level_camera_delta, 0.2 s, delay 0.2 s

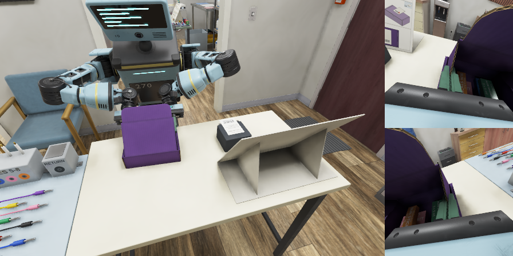R -287 521 605, 11 37 -92, -99 4 -10, 2. L -93 518 634, 17 37 -91, -98 -3 -19, 2. Base. Camera 618, -2 62 78, 100 2 0

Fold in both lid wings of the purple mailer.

R501500500500499500498 L499500500500500500514
